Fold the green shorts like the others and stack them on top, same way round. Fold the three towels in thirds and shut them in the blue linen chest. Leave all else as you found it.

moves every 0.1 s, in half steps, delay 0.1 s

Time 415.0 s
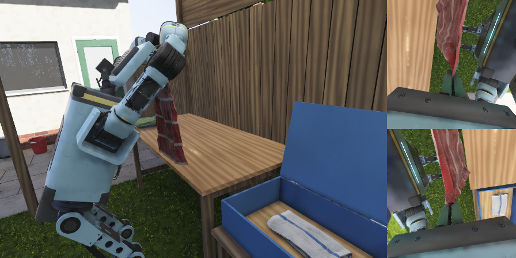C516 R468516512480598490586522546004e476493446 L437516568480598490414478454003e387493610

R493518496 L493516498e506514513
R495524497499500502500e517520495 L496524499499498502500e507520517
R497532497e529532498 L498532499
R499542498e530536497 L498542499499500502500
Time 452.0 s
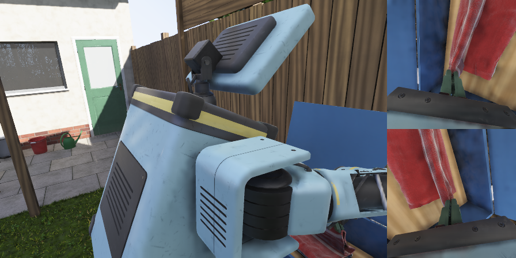C516 R620652421544588518582452533002e603561346 L597652479544588517418548468004e517563505

R472524490501500496500 L472526490501500498500
R472524490 L472526490501500498500
R472524490501500498500 L472524492501500498500
R483516493 L484512494501500498500
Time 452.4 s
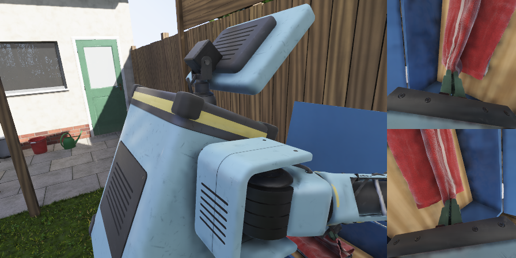C516 R614657419546587518581451532002e603566346 L591657477546587518419549468004e514567506

L495504497
hold
hold
hold
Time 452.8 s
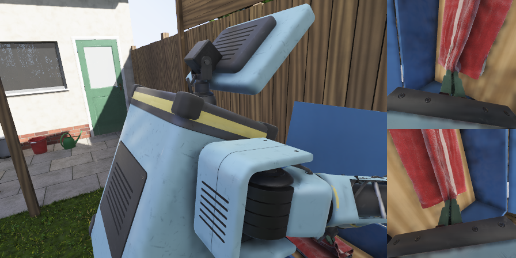C516 R611660418547587518581450531002e602568346 L588660476547586518420550468004e513569507

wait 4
R488512495499500498500 L491512497501500498500
R478524490501500496500 L479524492
R474528489 L472528492501500498500
R476524490501498498500 L477524492501500498500
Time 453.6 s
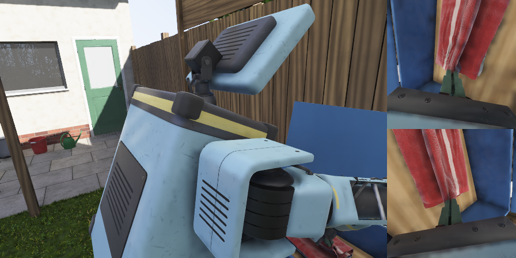C516 R609662417547586518580449532002e602570346 L587662475548586518420551469004e512571507

R479522492501498498500e497514505 L479524492501500498500
R481520491501500496500 L479522492503500497500e498514499
R481520493 L481520493
R483520493501500498500 L483518493501500498500
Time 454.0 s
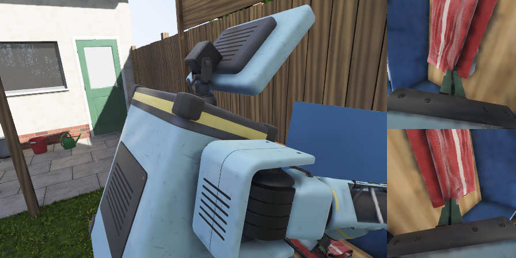C516 R604668415549585519579447532002e601574347 L581668473549585520421553469004e511575507

R485518492 L484520494
R488514495501500498500 L488514495501500498500
R491512497 L491512497
R493510496 L491510498
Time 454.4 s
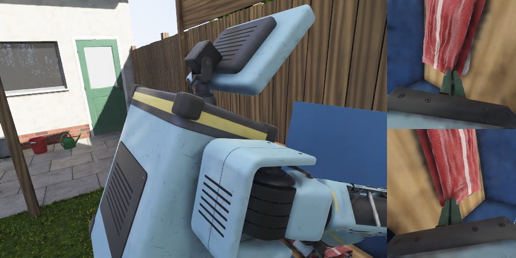C516 R600671413551584520578445531002e600578347 L578671471551584520422554470004e509578507

R495506497 L493506498
R495504497 L495504497
hold
L498500501
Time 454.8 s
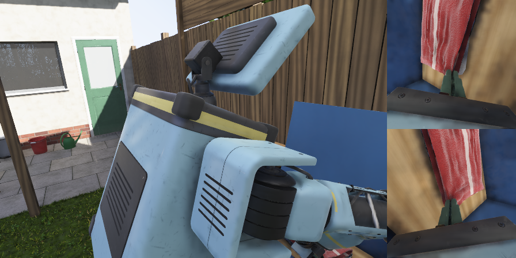C516 R599673413551584520578445531002e599579347 L576673471551584520422555470004e509580507

hold
hold
R500500500500500500510 L500500500500498500510
R500500500500500500507 L500500500500498500505
hold
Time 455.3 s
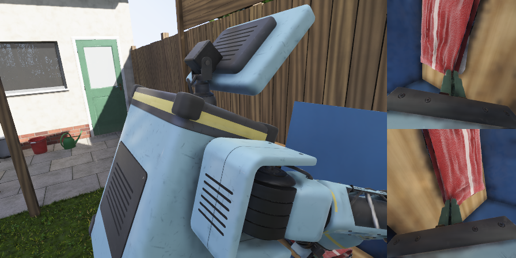C516 R599673413551584520578445531007e599579347 L576673471550584521422555469008e509580507

R498500501500502500503
L499500498498500501504
R500500500500500500504 L499500498498500501508
R500500500
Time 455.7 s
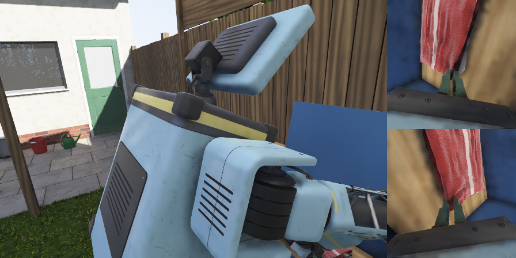C516 R599673413551584520578445531012e599579347 L576673471550584521422554469008e508580507

L498498499
R495498497499500502500 L493496498
R491492497499500502504 L491494498499500502504
R488486495499500502500 L489488497
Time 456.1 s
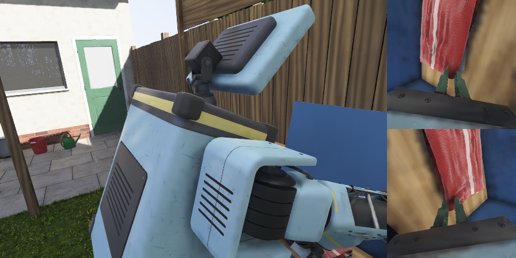C516 R598673412550584520578446531016e599579347 L575673470550584520422554469016e508580507

R488482493499500504500 L486482496499500502500
R490478495 L488476495
R491474497499500502504 L491474498499500504504
R493468498496500507500e510468497 L493470498497500509500
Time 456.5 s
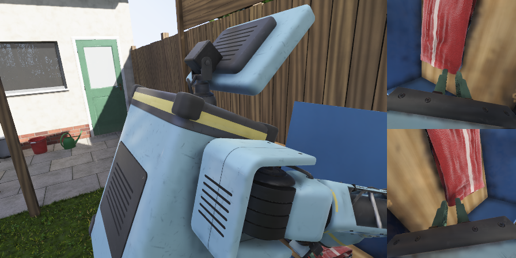C516 R596669411548585519579448531020e600577345 L573669470549585519421552468020e507577509

R496462499494500514500 L496462499494500514500
R498452499494500516500 L498452499494502516500e509446508
R498444499494500516504 L498442499494502516504e509442508
R498436499494500516500 L498436499494500514500e504442507
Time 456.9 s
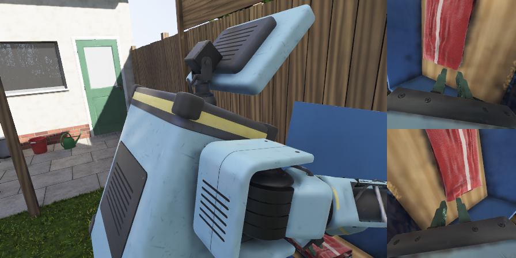C516 R595662411542589517583455533024e603569344 L572662470542589517417545467024e508569511

R497432497493500517500 L496434499493500517500
R498430501493500517500 L498432499493500517500
R496436499493500517505 L495434497494500516505
R498436499494500514500 L496434499494498514500
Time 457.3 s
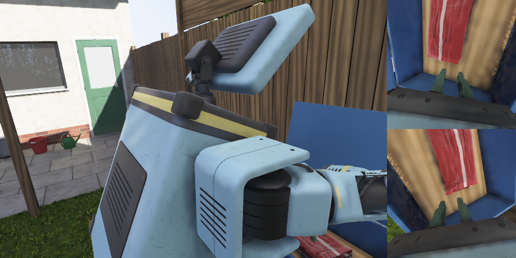C516 R594646410529595512588469535028e604557340 L571646469530595511412532465028e508556513

R500436500495498512500 L496438499494496514500
R500436500495496512500e499456490 L494438500496496514500e496458501
R500436500493496512505 L493436498495498512505e498460499
R501436502493496512500 L491436497493498512500e494462500
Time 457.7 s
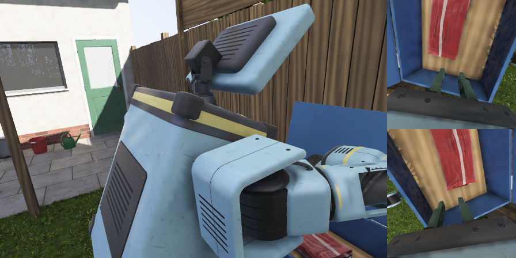C516 R594631410519598508590479538033e605548337 L570631469519598508410521462033e507547513

R501436502496496514500 L489436497493496512500
R502434501495496512500 L491434498495496512500
R500440500495496512500 L491440497495496512500
R500462500 L493462498
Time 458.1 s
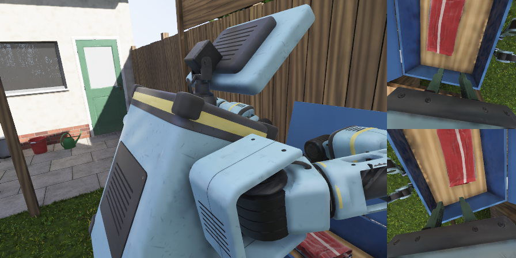C516 R594619411511599505591488541038e604541335 L568619469511599504410512459038e505539513

R500490500499500502503 L498488501499500504503
L501500502501500502500
hold
R500500500
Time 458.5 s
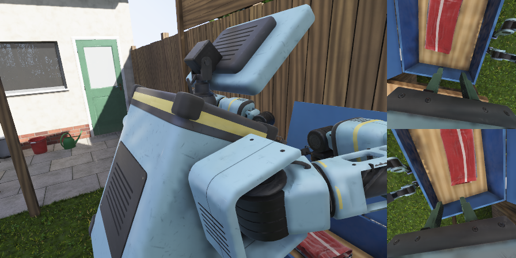C516 R594612411506600503591493542041e604539334 L567612468506600503410507458041e505537513

hold
hold
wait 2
R492466502499498502497 L500460506503498495503
R484434503497496505500e494462502 L500420515505498490507e473456506
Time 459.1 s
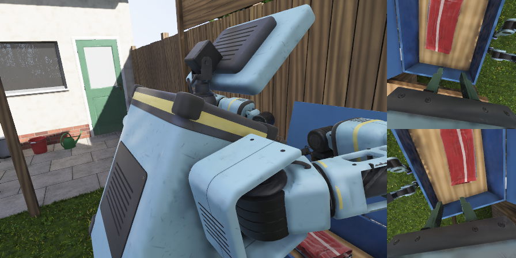C516 R594612411506600503591493542041e604539334 L567612468506600503410507458041e505537513

R482422503497496505500 L501406518507498488500e466450506
R483428505497498505500 L506414519507498488504e471458502
R486432508497498505500 L510418520507496488500e477462499
R488434508497496505497 L513422521507496488504e479466498
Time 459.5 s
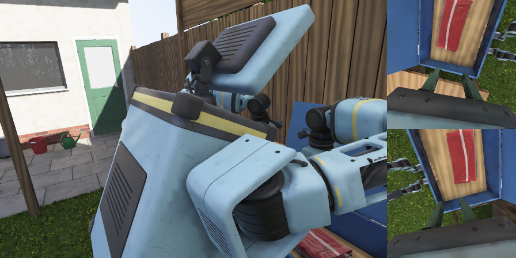C516 R590595412502600501590498544038e602531335 L568591473516598508412518456052e498528514

R488436508497496505500 L516426525506498486500
R488440510497496505500 L518436524507498488504
R491444511497496505500 L520446525509496487500
R493450511497498505500 L524452524509496487504
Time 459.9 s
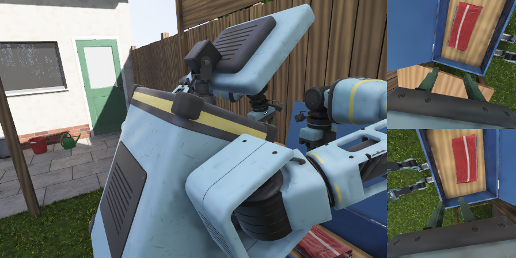C516 R588581414499600499588502547035e600525337 L572576478526596514415529455060e494522514

R493454512497498503500 L526460525506498486500
R494454514499498502497e489476518 L530466529506500486505
R494456514499500502500e488476516 L535468533508500485500e497490497
R496458516497500503500e489480520 L544468535508500485504e502488493
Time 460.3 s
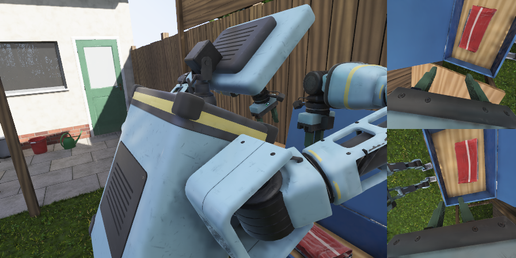C516 R586570417496600498588505548032e598521340 L578567484535592519420540456069e492520514

R498460515497500505500e490484522 L551470537508500485500
R499462517 L558474541509500487504
R501462518499500502500 L564474546508500485500
R504466520499500502496 L569474548508500485504
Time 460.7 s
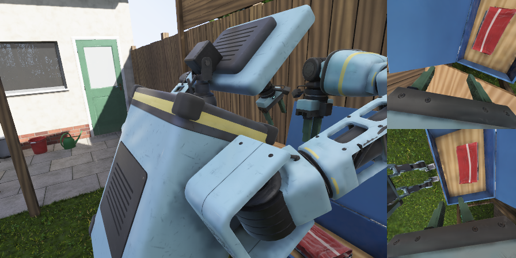C516 R586562420493600496587508548032e596517345 L588561492544587524424550459077e494518512

R504468522499500504500 L574478551508500485500e531506486
R504468522497500505500 L580480551508500485504e534504481
R506472521 L585482554508500485500e541506477
R507476523499500502500 L588486557508500485504
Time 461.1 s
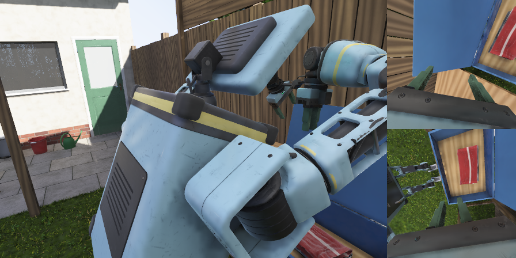C516 R587554425490599494587512548028e593515351 L606555504554579530431561463085e501520509

R509478524499500502500 L591490558507500483500
R509484524499500502500 L588496555506500486500
R507490515499500502497 L556498533503500491500
R501496504500500500497 L520498511
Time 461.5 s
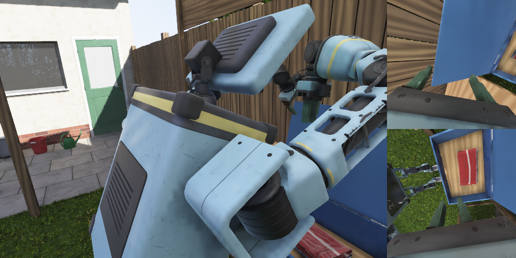C516 R589550430488599493587514548028e591513358 L625554517561572533437570466089e513525503

hold
hold
hold
hold
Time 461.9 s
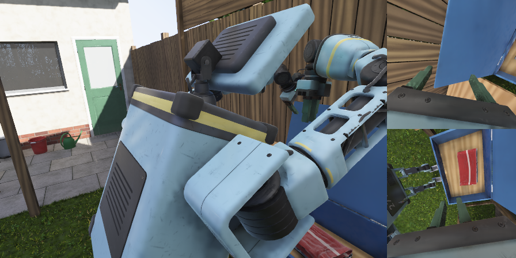C516 R588549430488599493587514548025e591513358 L625553517562571533438571466089e515525501

hold
hold
L517518509502500499504
L535536519501500498508
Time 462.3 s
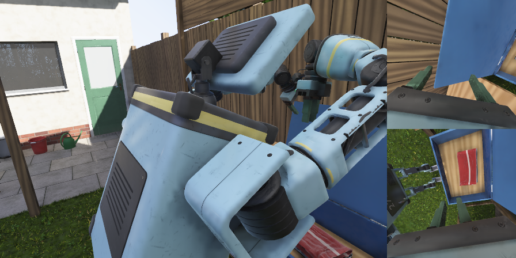C516 R588549430488599493587514548025e591513358 L626553517562571534438571466089e515525502

L539542518
L532534517501500498500
L525528513
L522524512
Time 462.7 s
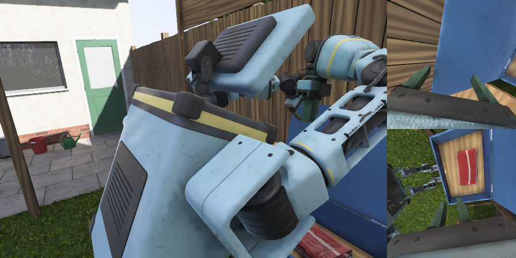C516 R589550430488599493587514548025e591513358 L633561521563570534439572467097e521532497

L522520510
L519518509
L515516508
L511512507
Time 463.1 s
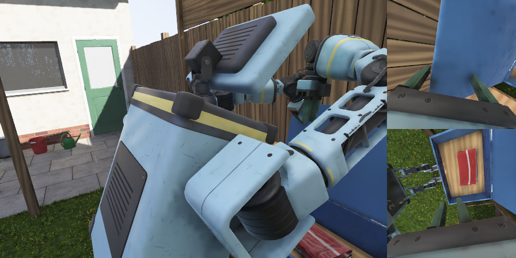C516 R589550430488599493587514548025e591513358 L637566523563569534439572467097e527536492

L505506503
hold
hold
hold
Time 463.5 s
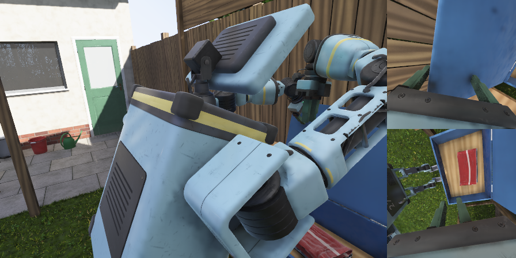C516 R588549430488599493587514548025e591513358 L638568524563570534438572467097e529537490

L500498500500500500500
L497494497498500501493
L493492496499500502500
L488490495499500502500
L486490494499500502494
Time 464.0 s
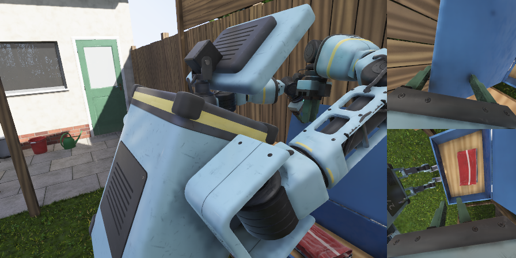C516 R589550430488599493587514548025e591513358 L638567524562571534438571466090e528537491

L486490494497500503500
L487492491497500505494e493482504
L487492491498500507500
L484494490496500507493
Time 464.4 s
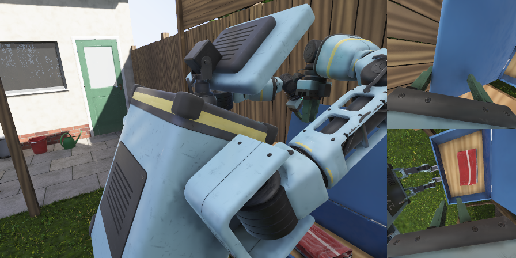C516 R588550430488599493587514548025e591513358 L635564522561573533436569465079e526534493

L482492489496500507500
L480496489496500507494
L480494489496500507500
L480496489496500507494
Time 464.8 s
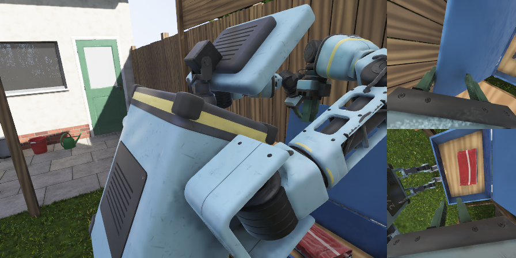C516 R588550430488599493587514548025e591513358 L631562520556577531432564463066e524531494

L480494489496500507500
L478496488494500508495
L478494488496500507500
L478496488496500507495
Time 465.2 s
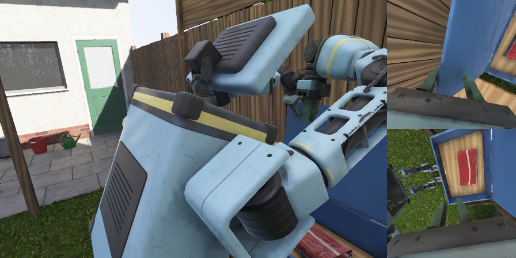C516 R589550430488599493587514548025e591513358 L627561518552580528429559461056e522529495

L475496487496500507500
L473498485496500507495
L473498485496500507500
L471498486496500507496
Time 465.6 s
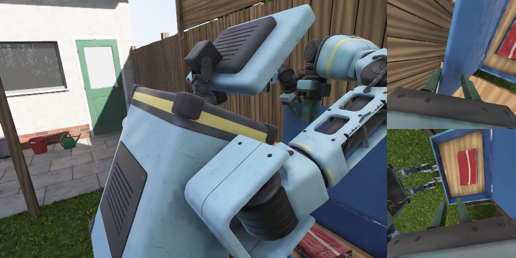C516 R589550430488599493587514548025e591513358 L621560514547585526426553459047e519527498

L468496484496500507493
L467498481496500507500e479484513
L468498483496500507500
L480498489
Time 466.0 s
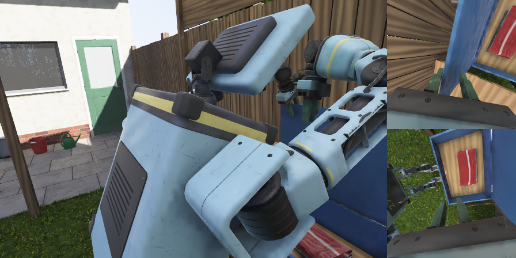C516 R589550430488599493587514548025e591513358 L614560511542588523423548458040e515525501

L493500496
hold
hold
L483502491500500500496
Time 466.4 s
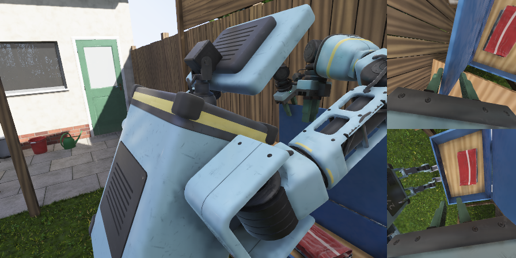C516 R589550430488599493587514548025e591513358 L612560509540589522422546457040e513524502

L465504481500500500494
L455506476
L453506476499500502497
L453506476
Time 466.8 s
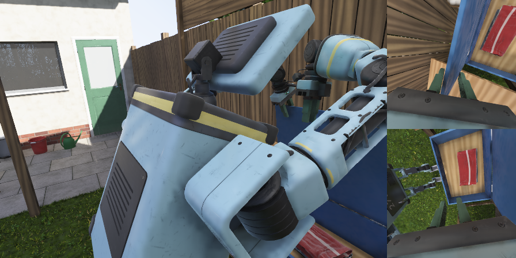C516 R588550430488599493587514548025e591513358 L605561506540589522422546457034e508523507

L455510474e464492519
L455512474500500500500
L455512476501500498496
L456514478503500497500
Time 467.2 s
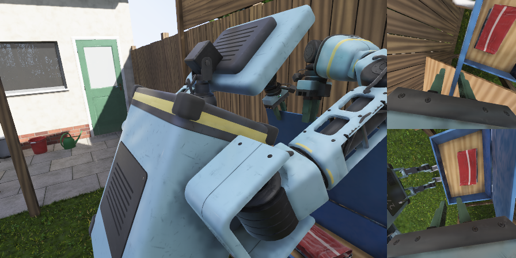C516 R589550430488599493587514548025e591513358 L596562501540589522422545457031e500522511

L456516478503500497500
L456518478501500498500
L458520477501500496497e469500514
L458522477501500496500
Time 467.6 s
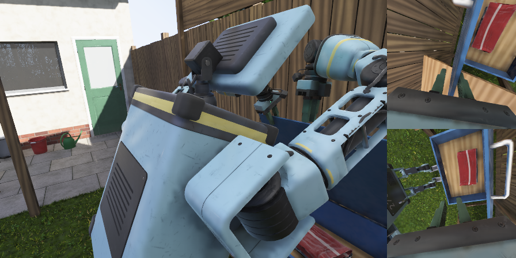C516 R589550430488599493587514548025e591513358 L585566495542588523423548458027e492523515

L460522479503500497500
L460524479503500495500
L460526479503500495500
L460528479505500494500
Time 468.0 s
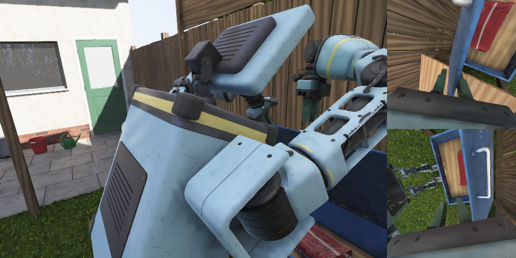C516 R589550430488599493587514548025e591513358 L576571490546585525425552459024e486524518

L463528480504500493500
L468526483502500493500
L471524486503500495500e487502504
L476520489503500495500e489502503
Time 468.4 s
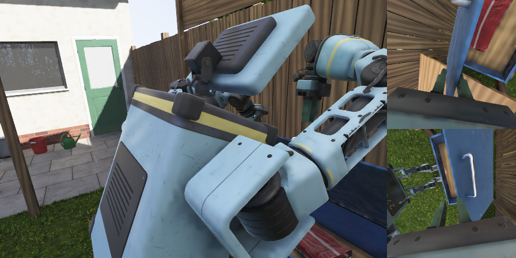C516 R588550430488599493587514548025e591513358 L568577485550583527428556460024e481527521

L483516491503500495500
L485516492503500497500
L488512493503500497500
L490510495501500498500
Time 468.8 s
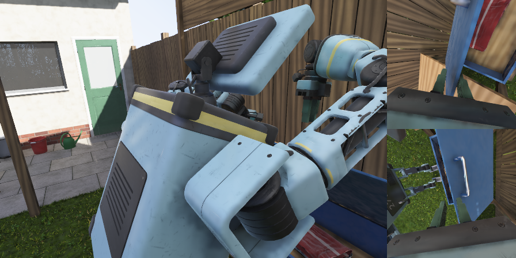C516 R588550430488599493587514548025e591513358 L563581483553580529430560462024e480528521

L493508496501500498500
L498504499
hold
hold
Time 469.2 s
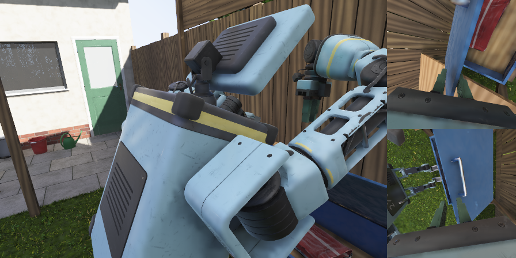C516 R588550430488599493587514548025e591513358 L561583481555578530431562462024e479529522

R509520508499500502500
R515540516497500505500
R518548520497500505500e504522522
R518546520497500505500
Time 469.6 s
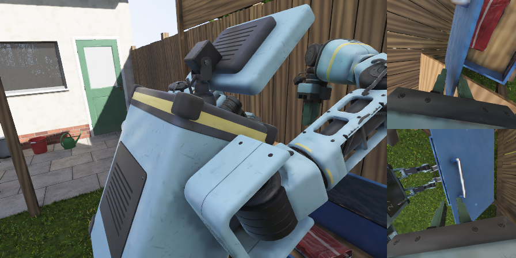C516 R590554432486599492587516547025e591516360 L561583481555578530431562462024e479529522

R516544520
R516546520499500502500
R518546518497500505500
R518542518
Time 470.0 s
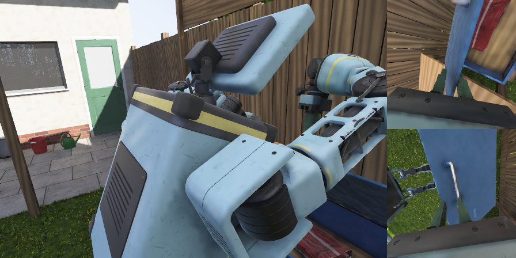C516 R594564436483598491586519547025e592522365 L561583482555578530431562462024e479529522

R510526512
R503508503500502500500
hold
R500500500
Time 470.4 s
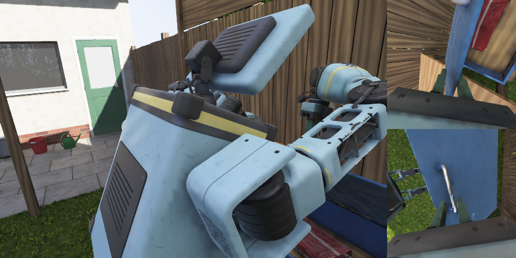C516 R596570438482598490586521546025e592526368 L561583482555578530431562462024e479529522

R500504500
R498520499501498502500
R495536497e508512491
R497540497e508512491
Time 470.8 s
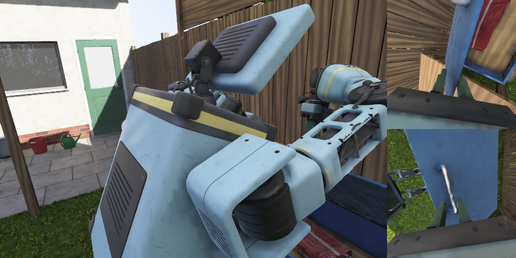C516 R596572438481598490586522547025e593527368 L561583482555578530431562462024e479529522

R498534499499500502500e506514498
R496528499
R496524499
R497522497
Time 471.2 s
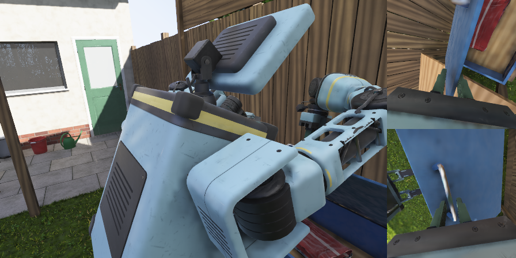C516 R595579438480597489585523547025e594529367 L561583482555578530431562462024e479529522

R497518497
R498514499
R498510501
hold
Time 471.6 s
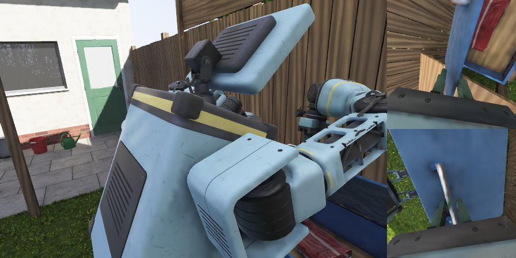C516 R594583437480597489585523547025e595531366 L561583482555578530431562462024e479529522

hold
hold
R500500500500500500493
hold
hold
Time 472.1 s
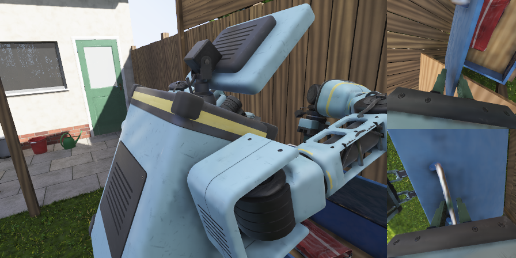C516 R593584437480597489585523547022e595532366 L561583482555578530431562462024e479529522

R502500499
R502500499500500500492
hold
R502502501500500500497 L500502500500500500500
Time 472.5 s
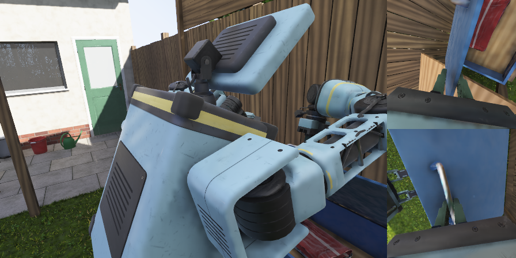C516 R593584437480597489585523547012e595532366 L561583482555578530431562462024e479529522

hold
R502502501500500500494
hold
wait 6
L493480496500500500505
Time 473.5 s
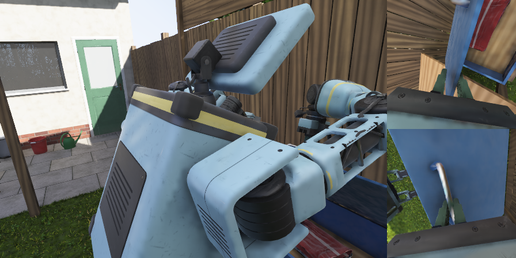C516 R593584437480597489585523547012e595532366 L561583481555578530431562462024e479529522

L481462491500500500511
L476458489
L476462489501500502505
L476470490
